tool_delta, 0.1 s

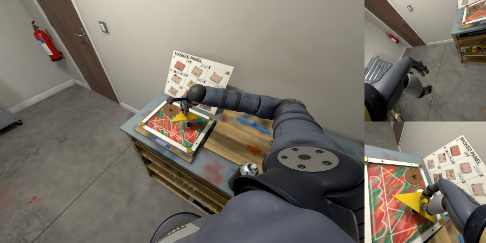R 15 500 497, -1 100 0, -24 0 97, 8, tips 15 35 124, 23 56 125, 6 60 125, -10 43 56, -22 42 51. L -580 255 -38, 0 100 0, 17 0 -98, 34, tips 15 -22 124, 24 -72 126, 6 -71 125, -10 -40 66, -22 -39 60. Base. Head -30 49. Camera 1497, 0 75 66, 100 0 0

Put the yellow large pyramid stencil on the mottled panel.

R534512502500499528492t499508497i499498500m500495498r500500500l501500500 L500500500500500500501t500500500i500500500m500501500r500500500l500500500 B500500500 E499500
